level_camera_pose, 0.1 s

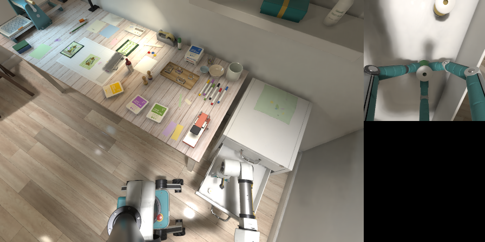R 226 1104 131, 0 100 0, -70 0 72, 11, tips 0 -13 198, 11 6 199, -10 6 199. Base. Camera 1139, 0 91 42, 100 1 0
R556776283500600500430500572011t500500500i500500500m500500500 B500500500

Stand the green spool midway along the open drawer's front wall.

R556773283500600500430500572000t500512496i484490493m516491493
